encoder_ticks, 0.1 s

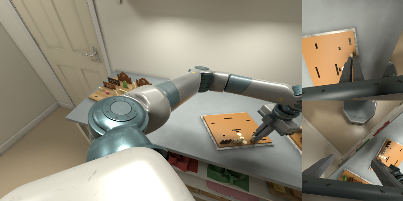R joints 104 17 -84 90 -76 100 -106, 601 -25 300, 0 0 -100, 0 100 0, 128. L joints 76 31 -77 85 -103 94 36, 681 192 57, -1 0 -100, -27 -96 0, 5. Torso joints 754. Base. Head 69 43. Camera 87 78 604, 26 68 -68, 93 -36 0
3234,2244,1092,3069,1179,3186,847,128,2909,2403,1174,3012,879,3123,2458,5,754,0,0,2048,2833,2537

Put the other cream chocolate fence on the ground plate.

3235,2244,1092,3069,1179,3186,847,128,2903,2403,1172,3011,874,3116,2457,0,754,0,0,2048,2833,2537
